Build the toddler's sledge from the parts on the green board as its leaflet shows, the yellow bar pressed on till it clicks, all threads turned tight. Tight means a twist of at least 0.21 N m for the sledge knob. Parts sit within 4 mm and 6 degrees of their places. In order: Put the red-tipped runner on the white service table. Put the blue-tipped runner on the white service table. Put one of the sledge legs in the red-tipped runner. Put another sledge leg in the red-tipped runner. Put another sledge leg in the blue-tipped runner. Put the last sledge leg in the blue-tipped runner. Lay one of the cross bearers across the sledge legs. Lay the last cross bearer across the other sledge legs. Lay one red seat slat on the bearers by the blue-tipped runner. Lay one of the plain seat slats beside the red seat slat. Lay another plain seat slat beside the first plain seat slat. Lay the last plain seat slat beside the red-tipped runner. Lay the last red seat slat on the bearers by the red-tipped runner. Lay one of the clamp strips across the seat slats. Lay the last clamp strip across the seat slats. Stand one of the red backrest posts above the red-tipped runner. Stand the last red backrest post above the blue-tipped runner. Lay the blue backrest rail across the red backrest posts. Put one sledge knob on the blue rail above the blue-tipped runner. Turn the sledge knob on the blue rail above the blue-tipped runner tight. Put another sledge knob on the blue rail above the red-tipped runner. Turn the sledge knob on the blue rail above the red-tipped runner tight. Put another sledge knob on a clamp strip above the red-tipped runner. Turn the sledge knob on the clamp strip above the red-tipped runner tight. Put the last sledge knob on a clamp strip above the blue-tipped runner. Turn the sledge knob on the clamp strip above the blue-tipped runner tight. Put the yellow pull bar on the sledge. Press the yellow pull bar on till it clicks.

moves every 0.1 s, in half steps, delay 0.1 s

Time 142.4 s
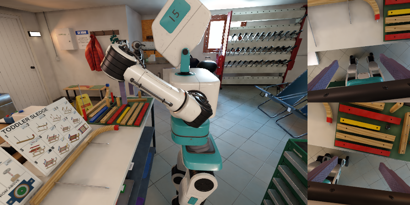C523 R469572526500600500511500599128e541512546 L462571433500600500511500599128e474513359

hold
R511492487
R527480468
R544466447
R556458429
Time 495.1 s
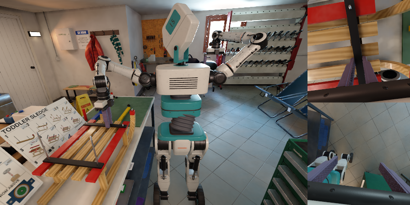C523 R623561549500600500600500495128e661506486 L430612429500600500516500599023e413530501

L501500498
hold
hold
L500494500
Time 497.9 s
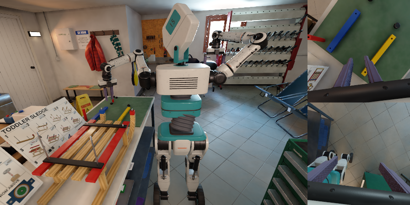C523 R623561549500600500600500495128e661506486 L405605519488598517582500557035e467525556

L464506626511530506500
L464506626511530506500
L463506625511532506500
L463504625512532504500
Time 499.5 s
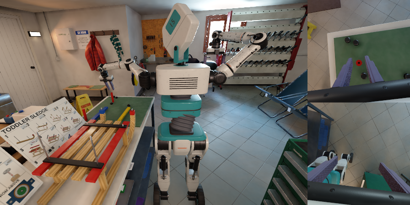C523 R623561549500600500600500495128e661506486 L383611607507591541599499483038e449543556

hold
hold
L496498499
L496498499
hold
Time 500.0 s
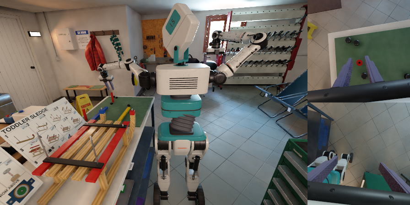C523 R623561549500600500600500495128e661506486 L383611607507591541599500483038e449542556

hold
L500524500
L502548501
L499554502
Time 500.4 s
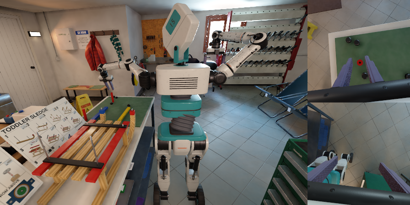C523 R623561549500600500600500495128e661506486 L383613607507591541599500483038e449543556

L502546501
L500536500e497512500
L502532501
L500530500
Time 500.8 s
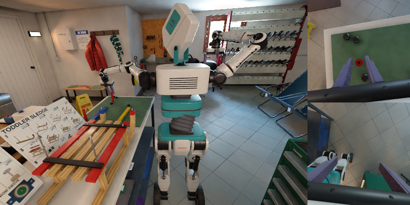C523 R623561549500600500600500495128e661506486 L383623607507591541599500483038e448549557

L500528500
L500516500
L500504500
hold
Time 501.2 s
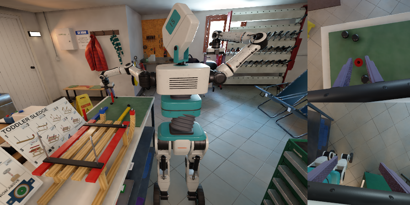C523 R623561549500600500600500495128e661506486 L383629607507591541599500483038e448551557

L500500500500500500462
L500500500
hold
hold
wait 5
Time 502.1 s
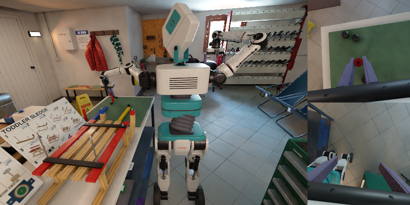C523 R623561549500600500600500495128e661506486 L383629607507591542599500483021e448551557

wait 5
L503500500
hold
hold
L500502500
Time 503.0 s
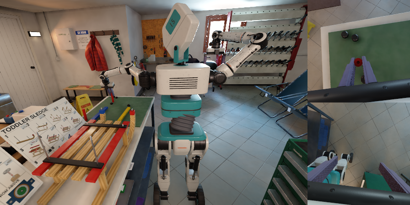C523 R623561549500600500600500495128e661506486 L383629607507591542599500483020e448551557

hold
L500498500
L500478500
L500456500
L500448500
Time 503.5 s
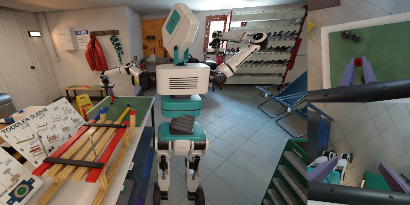C523 R623561549500600500600500495128e661506486 L383627607507591542599500484020e449550557

L500454500
L500472500
L500492500
hold
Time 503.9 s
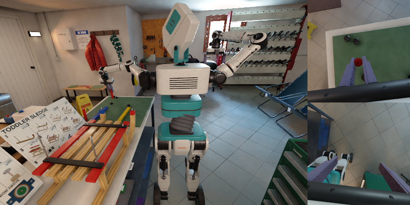C523 R623561549500600500600500495128e661506486 L383618607507591541599500483020e449546557

hold
L501486473500488500500e519476505
L498470443500476500500e535456507
L500456417500466500500
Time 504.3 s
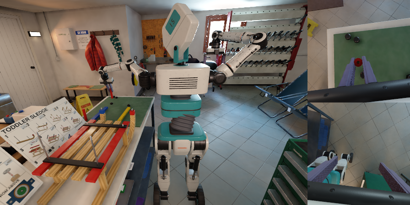C523 R622561549500600500600500495128e661506486 L383616603504591542600500490020e451544557

L501448400498460499500
L498444393498456499500
L500444392498454499500e539454495
L500444392498454499500e533458493
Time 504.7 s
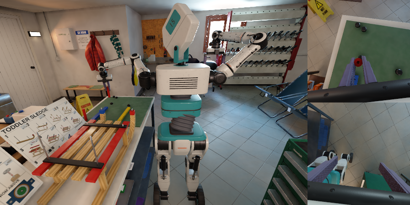C523 R623561549500600500600500495128e661506486 L382604581491590542598500522020e462533558

L499442389498456499500e527464491
L499444389498456499500e520468490
L499444389498454499500e516472489
L499444389498454499500
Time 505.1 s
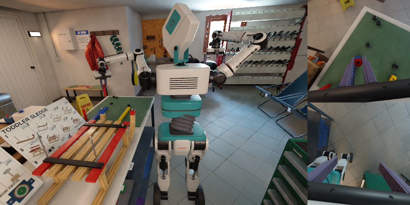C523 R623561549500600500600500495128e661506486 L382591557477590537584500554020e468524556

L499444389498454499500
L499444389498454499500
L501444387498454499500
L500444384498454499500
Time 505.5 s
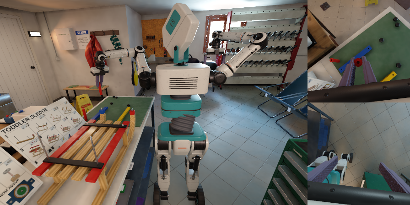C523 R623561549500600500600500495128e661506486 L382579532466590526561499579020e470519554

L500442384498454499500
L502442386498454499500e476480479
L502444386497454500500e471480475
L500444384497454500500
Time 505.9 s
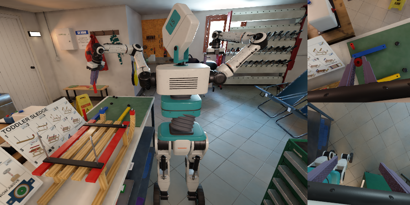C523 R623561549500600500600500495128e661506486 L383566507460591513530499595020e465515549

L502444386498454499500
L502444388500454500500
L503446394499456502500
L504456412497466500500
